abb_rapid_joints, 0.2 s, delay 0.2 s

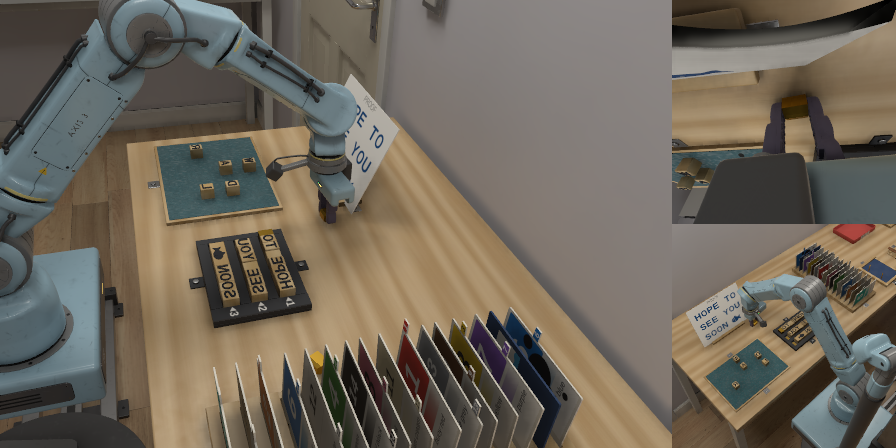R joints -3 34 5 94 -19 60 -14, 595 56 7, 0 0 -100, 11 -99 0, 24. Torso joints 373. Camera 302 -829 632, 27 77 -58, 95 -30 5
MoveAbsJ [-2.8,34.2,4.7,94.3,-19.2,60.1,-13.7], vmax, fine, tool0;
g_MoveTo 23.6;
Set_torso [373.1];

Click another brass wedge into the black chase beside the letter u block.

MoveAbsJ [-2.8,34.0,4.7,94.2,-19.2,60.4,-13.8], vmax, fine, tool0;
g_MoveTo 15.1;
